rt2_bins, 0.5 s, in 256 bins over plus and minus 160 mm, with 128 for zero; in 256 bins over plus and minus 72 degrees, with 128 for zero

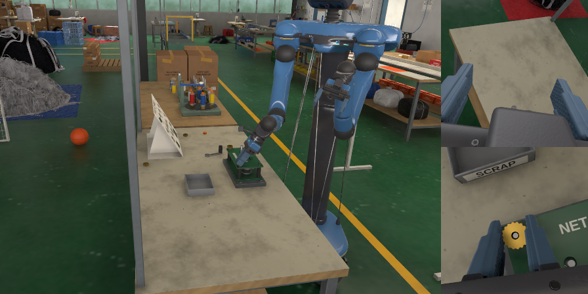R 642 -150 919, 34 -43 -83, -79 -61 -1, 27. L 601 214 1239, 84 0 -54, 16 -95 25, 94. Base. Camera 2014 639 1621, -78 -51 -37, -56 83 3

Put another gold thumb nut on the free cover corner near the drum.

0 128 128 130 128 128 128 141 128 128 128 128 128 128 0 128 128 128
